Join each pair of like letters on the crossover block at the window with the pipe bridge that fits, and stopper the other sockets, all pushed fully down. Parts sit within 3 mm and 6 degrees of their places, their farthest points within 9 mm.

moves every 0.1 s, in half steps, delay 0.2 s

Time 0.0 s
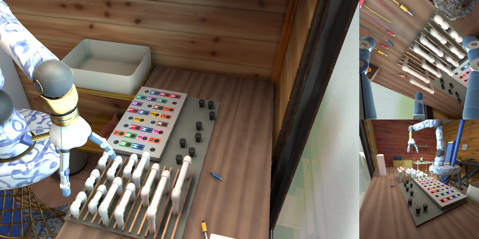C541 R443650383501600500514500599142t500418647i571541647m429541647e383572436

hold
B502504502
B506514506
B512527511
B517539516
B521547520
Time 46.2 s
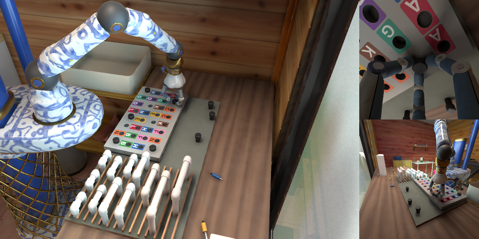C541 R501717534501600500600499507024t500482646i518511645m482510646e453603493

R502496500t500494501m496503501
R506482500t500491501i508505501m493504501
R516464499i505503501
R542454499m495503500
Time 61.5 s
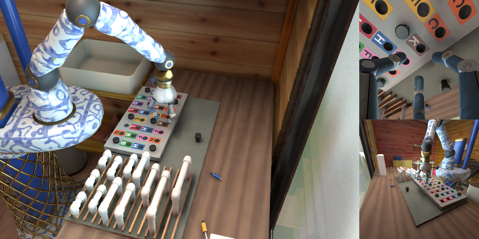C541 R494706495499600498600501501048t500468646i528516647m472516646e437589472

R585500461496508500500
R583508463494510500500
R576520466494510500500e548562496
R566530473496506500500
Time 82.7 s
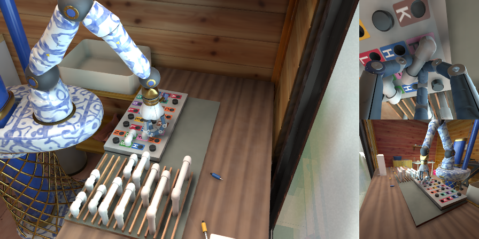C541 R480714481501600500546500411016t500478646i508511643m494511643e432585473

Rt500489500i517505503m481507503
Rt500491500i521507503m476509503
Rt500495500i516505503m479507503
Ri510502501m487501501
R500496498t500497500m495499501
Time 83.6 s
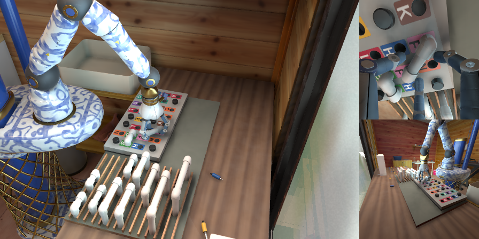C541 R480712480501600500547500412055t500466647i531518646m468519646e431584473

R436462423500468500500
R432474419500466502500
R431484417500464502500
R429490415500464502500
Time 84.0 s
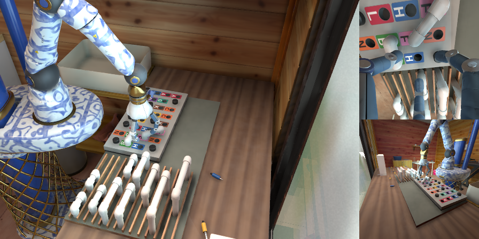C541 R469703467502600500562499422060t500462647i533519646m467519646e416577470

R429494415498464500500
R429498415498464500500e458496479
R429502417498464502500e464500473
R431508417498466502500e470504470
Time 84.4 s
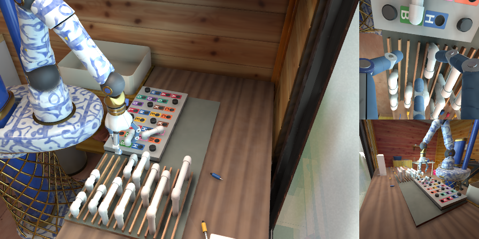C541 R454700449502600500581499441060t500462647i533519646m467519646e405575467

R436518423498468502500
R445526432498472502500
R462530453498480500500
R480528475500490500500
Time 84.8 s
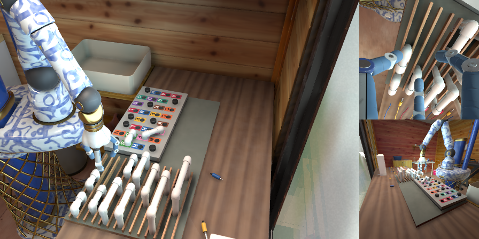C541 R439702431501600500593499464060t500462647i533519646m467519646e397575460

R493516490500496500500
hold
hold
R500500502
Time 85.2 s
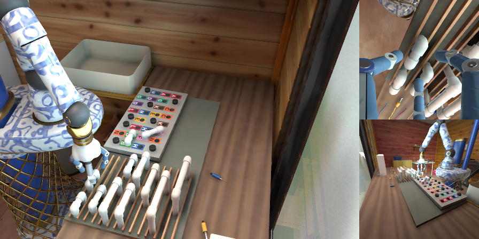C541 R433708424501600500596499473060t500462647i533519646m467519646e396578453

R500504500t500503500i498499500m502499500
R498520500t500508500i493496500m507496500
R498536502t500512500i490494500m510495500
R498536502t500512500i490494500m510495500
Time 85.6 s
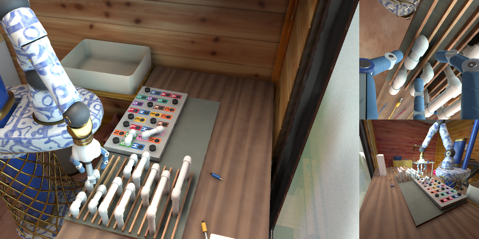C541 R433708424501600500596499473060t500462647i533519646m467519646e397578453

R498526502498500502500t500512500i490494500m510495500
R498514500t500511500i490494500m510494500
R498504500t500505500i495497500m508495500
Rt500499500i496496500m504496500
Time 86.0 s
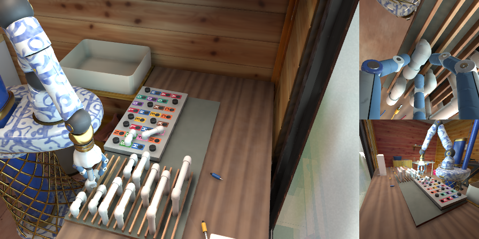C541 R432715424500600500596500473035t500476647i522513646m477514646e400581448

Rt500501499i499497499
Rt500517493i484489491m515489491
R500500500t500530485i471482480m528482480
Rt500537476i463477468m536477468
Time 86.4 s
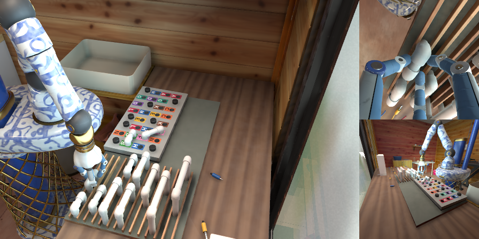C541 R432716424500600499596500473029t500476648i518512647m482512647e401581448

Rt500535477i471478472m529478472
Rt500534479i475478476m522481479
Ri476478477
hold
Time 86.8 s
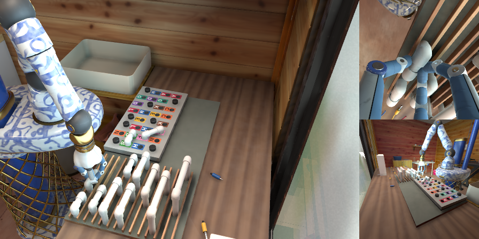C541 R432716424500600499596500473012t500480647i506511642m496509640e401581448

Rt500533480m521481480
R500496500t500532481i477479478m520481481
R500478500m520482481
R504458504t500531481i477479479m519482481
R516440523500492498500t500531482
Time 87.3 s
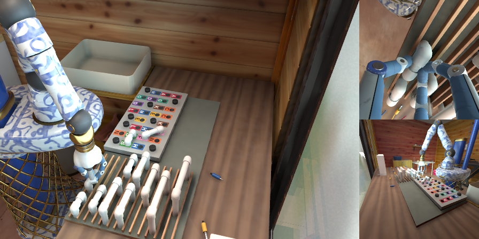C541 R432715424500600499596500473012t500480647i506511642m496509641e401581448

R532432546500482500500i478479480m519482482
R549442560500474500500
R564458569502470500500i478480480
R566472575502468500500t500530482m518483482
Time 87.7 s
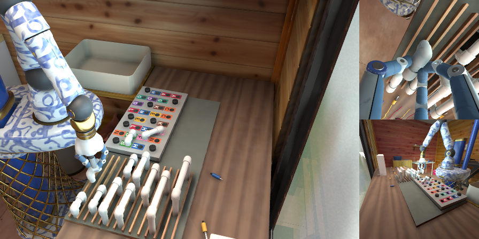C541 R436703429500600499598499479012t500480647i506511642m496509641e397575460

R564480581502468500500i479480481m518483483
R559486588502468500500t500530483
R553490592502468500500
R545496595502468500500e517502509
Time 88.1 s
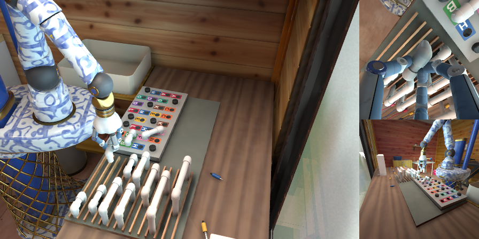C541 R449696445500600499600500502012t500480647i506511642m496509641e399573468

R538498599502468500500e518504505
R530500602502468500500
R526500602502466498500
R532502600502466498500m517483484
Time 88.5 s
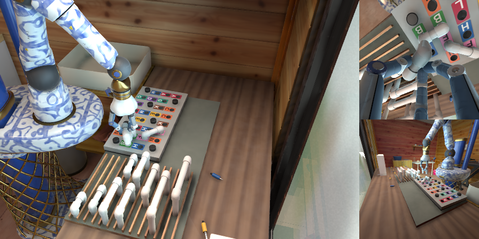C541 R460695466500600499597500526012t500480647i506511642m496509641e403573471

R540502597502466500500t500529483
R547500595502466500500i480480482
R549500594502466500500
R549500592502466500500i479480481
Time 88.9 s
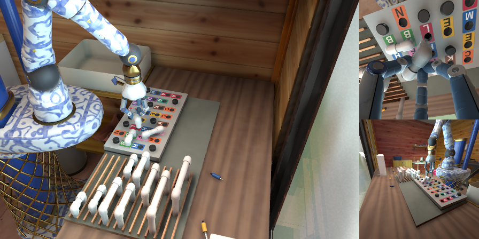C541 R467695488501600499587500549012t500480647i506511642m496509641e411575473

R549500592502466500500t500530483m518483483
R549500592502466500500e567534511
R549500592500468498500e568538517
R549502592500468498500
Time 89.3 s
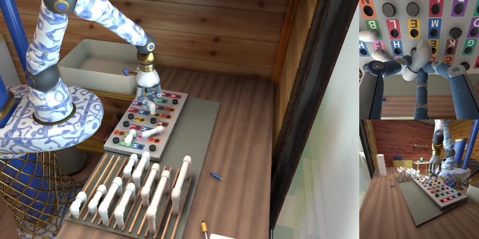C541 R477695509500600500572500570012t500480647i506511642m496509641e425581474

R549506592502466498500
R549514590502466500500m517483484
R547520589502468500500
R542530581502472498500t500529483
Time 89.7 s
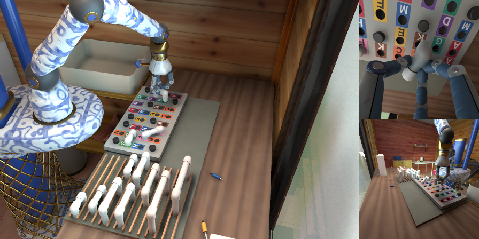C541 R488696529500600500552500586012t500480647i506511642m496509641e440590479

R535538567502476498500i480480482
R523536544500484498500
R514530521500492498500t500530483i479480481
R504518506502496498500m518483483
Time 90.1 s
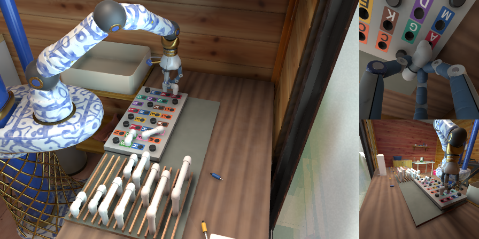C541 R497702546499600500532500595012t500480647i506511642m496509641e452602490

hold
hold
hold
Rm517483484
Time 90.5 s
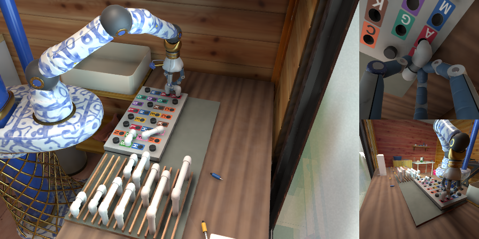C541 R499706549500600500528500596012t500480647i506511642m496509641e455606492

hold
R500498498t500529483
Ri480480482
R500498500
Rt500530483i479480481
Rm518483483
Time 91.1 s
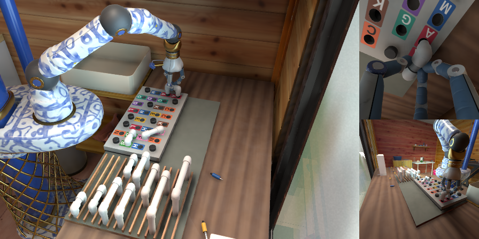C541 R499706549500600500528499596012t500480647i506511642m496509641e455606492

R500500500498500500500
R498506502492498497500
R498512504487494493500
R498514504m517483484
R498516502
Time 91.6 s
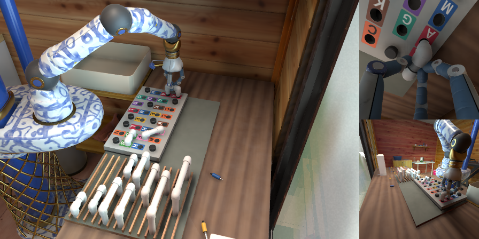C541 R499707549502600497527503596012t500480647i506511642m496509641e455606494

R500522500t500529483
R500528500i480480482
R500534500498500500500e512520503
R500536500t500530483i479480481m518483483
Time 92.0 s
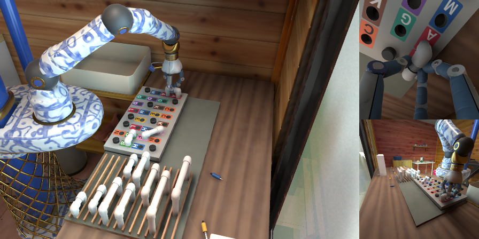C541 R499711550504600494526504597012t500480647i506511642m496509641e455607496

R500528500t500530482i479480480
hold
R500516498t500531482i478479480m519483482
Rt500532481i478479479m519482481
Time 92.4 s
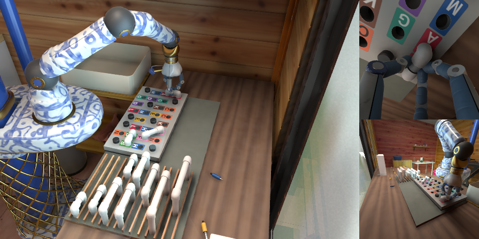C541 R499714550504600493526505597012t500480646i506512642m496509641e457609497

Rt500525487i481485485m516487486
R500508500t500509496i493494496m506495496
R500502500t500499500i500500501m499500500
R500500500t500498500i501500500m499500500
Rt500498500i501500500m498501500
Rt500498499i501500499m498501500
Rt500495500i506501501m492503502
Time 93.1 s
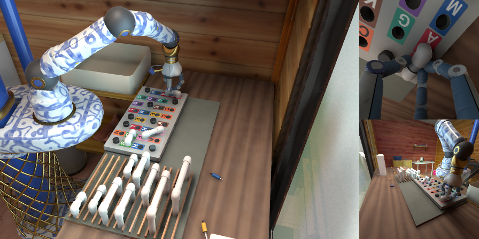C541 R499714550504600493526506597016t500478647i507513643m496510641e457609497

Rt500489499i514504502m483506504
Rt500492500i516505503m480508505
Rt500496500i517502503m479507505
Ri509500502m488502503
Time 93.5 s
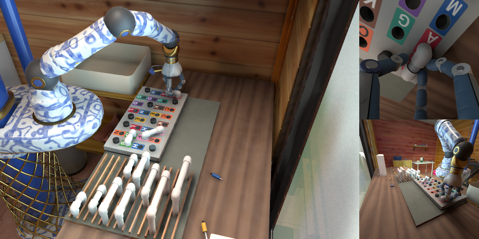C541 R499714550504600493526505597032t500470646i516516644m486514643e457609497

R500496500t500498500i507500501m493500501
R500476500t500494500i506502500m495501500
R498456494500502500500t500494500m496502500
R483446465500510500500i504502500
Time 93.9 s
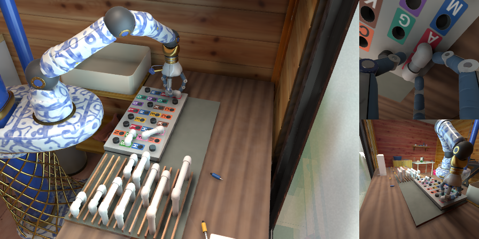C541 R499713550503600493526505596050t500467646i528517647m471517647e457609497

R467446434502520500500
R457460413502526502500
R454478403500530502500e449448440
R454490399500532502500
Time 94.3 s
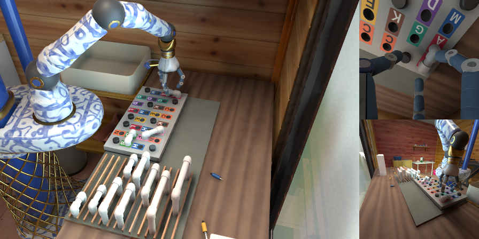C541 R494702540504600494535504594060t500462646i533519647m467519647e450599491

R450496400500532502500
R450500400500530502500
R452500399502530502500
R452500399502530502500
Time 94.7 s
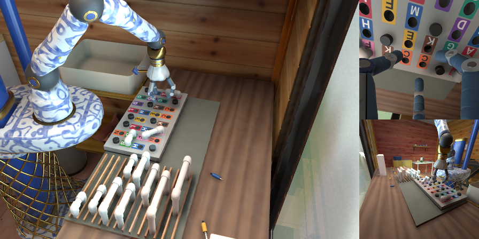C541 R484700519502600495556503583060t500462646i533519647m467519647e438588479

R452500401500530502500
R452500401500530502500
R452500401500530502500
R452500399500532502500e446482480
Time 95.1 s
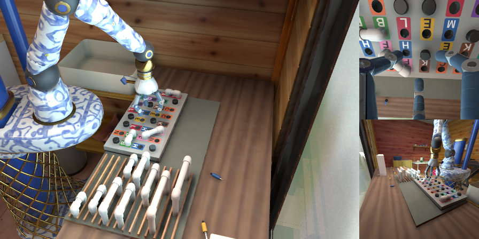C541 R474700497501600496573502568060t500462646i533519647m467519647e424581473

R454500401500532500500e448486482
R456500399500530500500
R460498399500530500500
R460498399500530500500
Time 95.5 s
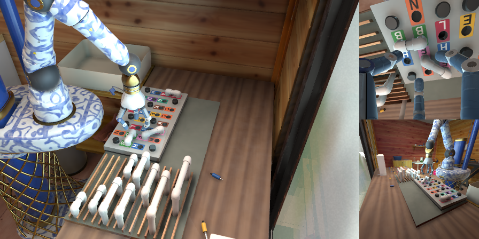C541 R463700475500600497587501549060t500462646i533519647m467519647e412576468

R458500399500530500500
R452500401500530500500
R446500404500530500500
R445498406498528500500
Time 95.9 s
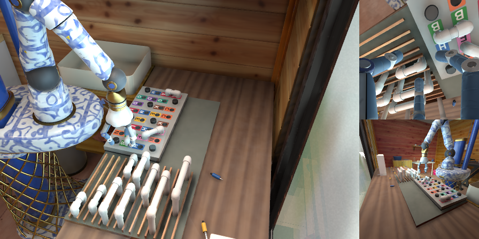C541 R454700453500600498596500528060t500462646i533519647m467519647e404575465

R447498406498530500500
R450500404500530500500
R452500401500530500500e477512458
R452502401500530502500
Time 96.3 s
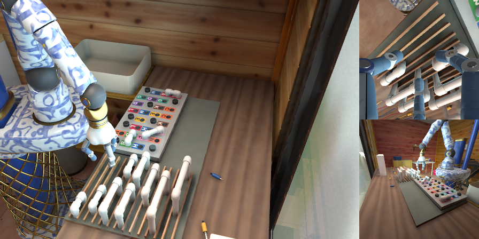C541 R442700432500600499600500506060t500462646i533519647m467519647e398575461

R452508403500530500500
R457518409498528500500
R462526421498524500500
R476530446498516500500
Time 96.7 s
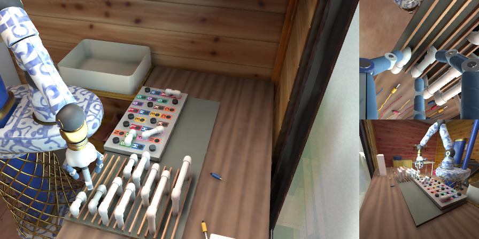C541 R431702410500600500599500483060t500462646i533519647m467519647e393578451

R488528473498508500500
R497516490
hold
R500500500
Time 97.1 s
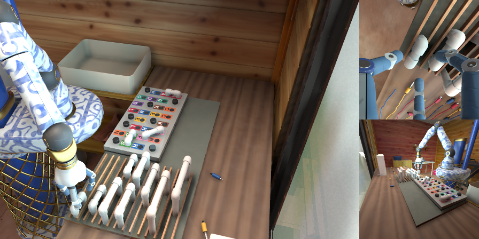C541 R426708400500600500596500473060t500462646i533519647m467519647e392583443

hold
R500502502t500503500i498499500m503499500
R500518502500502500500t500508500i493496500m507496500
R498536502t500512500i490494500m511494500
R496536500t500512500i490494500m510494500
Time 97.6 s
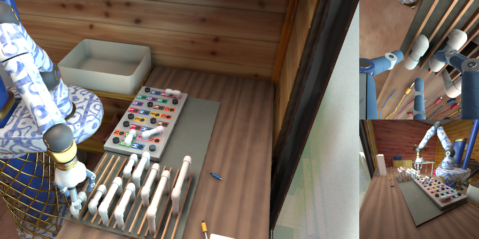C541 R426708400500600499596499473058t500463646i532519647m468519647e392584442

R498526500t500512500i490494500m511494500
R498514502t500511500i490494500m510494500
Rt500507497i490494496m510494496
Rt500518490i477486486m523485485
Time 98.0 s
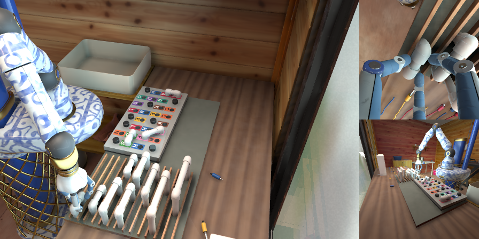C541 R426715400500600499596500473031t500477647i521513647m480513647e394587438

R500502500t500529481i467479472m533478471
Rt500531481i470479473m531479472
Rt500532480i477480478m523481479
Ri477480479m521482480
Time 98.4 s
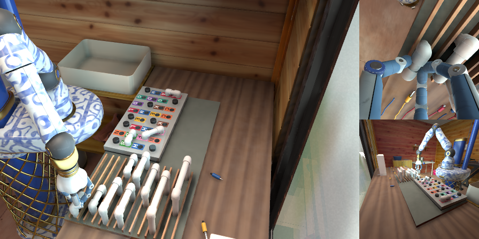C541 R425716401500600499596500473012t500479646i506510640m496508639e394587438

hold
hold
R500478500
R502454504
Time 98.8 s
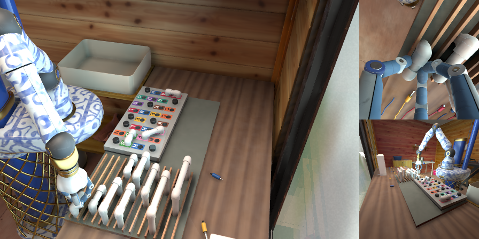C541 R426716401500600499596500473012t500479646i506510641m496509640e394587438

R516436525
R532430550
R544442571
R551458584
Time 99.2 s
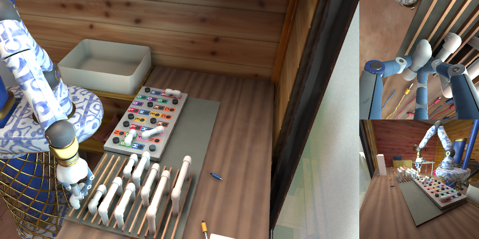C541 R428705404500600499596499472012t500479645i506510641m496509640e393583444

R555472588
R557480590
R557486592e513490535
R557492592
